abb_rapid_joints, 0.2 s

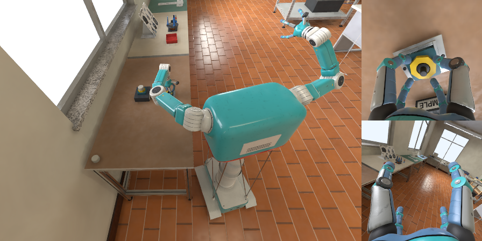R joints 25 76 34 129 -121 75 -31, 439 -443 499, 100 0 -7, -3 -92 -39, 126, tips 0 -73 123, 72 0 123, 0 72 123, -72 0 123. L joints 70 42 -58 54 -103 90 -147, 601 322 52, 0 0 -100, -99 -17 0, 59, tips 0 38 123, 36 0 123, 0 -35 123, -36 0 122. Torso joints 424. Base. Camera -437 425 957, 62 -11 -78, -25 -97 -6
T_ROB_R: MoveAbsJ [25.3,76.0,33.7,128.6,-121.4,75.1,-31.3], vmax, fine, tool0;
T_ROB_R: g_MoveTo 126.1;
T_ROB_R: Set_thumb [0.0,-72.6,123.2];
T_ROB_R: Set_index [72.4,0.0,123.3];
T_ROB_R: Set_middle [0.0,72.4,123.3];
T_ROB_R: Set_ring [-72.4,0.0,123.3];
T_ROB_L: MoveAbsJ [70.2,42.3,-57.5,54.0,-103.2,89.5,-147.4], vmax, fine, tool0;
T_ROB_L: g_MoveTo 58.8;
T_ROB_L: Set_thumb [0.0,37.5,122.8];
T_ROB_L: Set_index [36.2,0.0,122.8];
T_ROB_L: Set_middle [0.0,-34.7,122.6];
T_ROB_L: Set_ring [-35.7,0.0,122.4];
Set_torso [423.9];
Set_base [0.0,0.0,0.0];

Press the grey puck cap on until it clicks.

T_ROB_R: MoveAbsJ [25.4,76.1,33.7,128.7,-121.4,75.2,-31.1], vmax, fine, tool0;
T_ROB_R: Set_index [72.3,0.0,123.3];
T_ROB_R: Set_middle [0.0,72.3,123.3];
T_ROB_L: MoveAbsJ [70.5,47.9,-56.3,63.0,-102.7,91.3,-141.8], vmax, fine, tool0;
T_ROB_L: g_MoveTo 61.6;
T_ROB_L: Set_thumb [0.0,37.8,122.8];
T_ROB_L: Set_index [38.2,0.0,122.8];
T_ROB_L: Set_middle [0.0,-37.7,122.6];
T_ROB_L: Set_ring [-37.7,0.0,122.4];
Set_base [0.1,0.1,0.0];
